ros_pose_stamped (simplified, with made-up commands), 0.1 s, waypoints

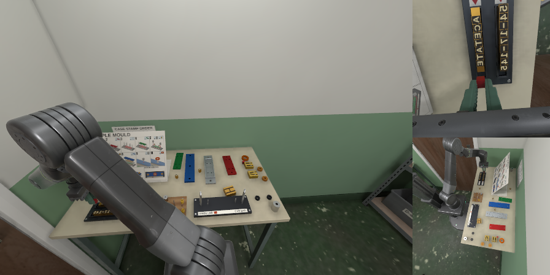R 351 488 65, 0 1 -100, -100 0 0, 12. Base. Camera -81 -3 678, 83 -6 -56, -7 -100 0
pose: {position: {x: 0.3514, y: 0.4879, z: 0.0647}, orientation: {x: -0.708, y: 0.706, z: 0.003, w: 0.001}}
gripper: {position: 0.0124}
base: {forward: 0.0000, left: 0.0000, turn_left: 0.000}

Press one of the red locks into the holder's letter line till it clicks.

pose: {position: {x: 0.3517, y: 0.4873, z: 0.0647}, orientation: {x: -0.704, y: 0.710, z: 0.003, w: -0.001}}
gripper: {position: 0.0000}
base: {forward: 0.0000, left: 0.0001, turn_left: 0.000}
